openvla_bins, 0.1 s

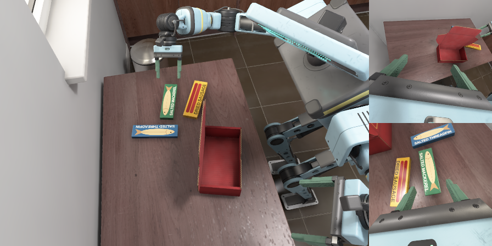R -66 -197 1225, 0 96 27, -99 -3 10, 76. L 254 185 635, -64 18 75, 32 -82 47, 110. Base. Camera 974, -6 -56 -82

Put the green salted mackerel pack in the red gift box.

128 132 127 128 128 128 176 128 128 128 128 128 128 255 128 128 128
